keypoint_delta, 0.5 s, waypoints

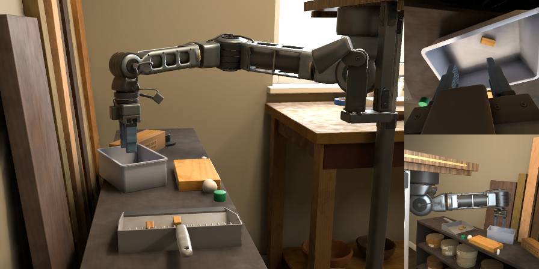R -206 312 1249, 0 100 -1, -39 1 92, 52. Camera 422, 0 22 98, 100 0 0

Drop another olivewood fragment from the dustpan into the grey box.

R589497318490500499510499506
